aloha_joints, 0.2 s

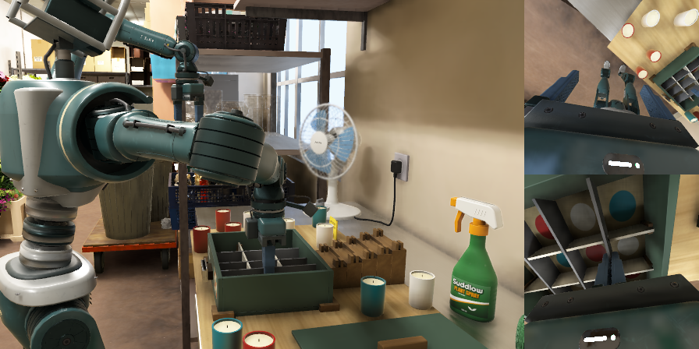R joints 100 87 -117 131 -102 77 -108, 305 -349 63, 1 -1 -100, -46 -89 0, 3. L joints 159 20 -144 104 -29 71 -139, 395 138 332, 0 0 -100, 0 -100 0, 110. Torso joints 473. Base. Camera -236 -1016 407, 61 78 -16, 79 -62 1
[2.779, 0.341, -2.506, 1.824, -0.511, 1.246, -2.421, 1.00, 1.747, 1.526, -2.050, 2.283, -1.776, 1.338, -1.881, 0.03, 0.473, 0.000, 0.000, 0.000]

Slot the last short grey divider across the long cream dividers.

[2.778, 0.340, -2.505, 1.822, -0.510, 1.248, -2.421, 1.00, 1.730, 1.518, -2.061, 2.267, -1.781, 1.314, -1.890, 0.00, 0.472, 0.000, 0.000, 0.000]
